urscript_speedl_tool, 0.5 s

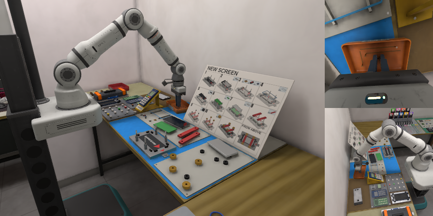R 85 460 1226, 0 100 0, -37 0 93, 10. Base. Camera 1305, -1 37 93, 100 3 0

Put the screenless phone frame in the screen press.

speedl(in_tool([-0.001, 0.002, -0.011, 0.00, 0.00, 0.00]), a=5)
rq_move(224)
set_base([0.000, 0.000, 0.000])
